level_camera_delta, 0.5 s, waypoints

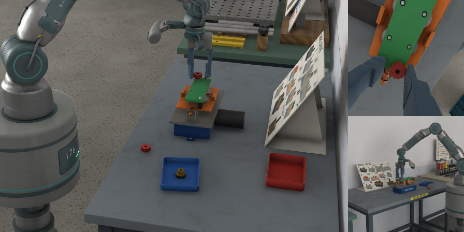R 81 794 1837, 0 100 -1, -100 0 8, 40. Base. Camera 941, 1 46 89, 100 -2 0

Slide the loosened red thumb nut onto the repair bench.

R512500514501638499500 B500500500
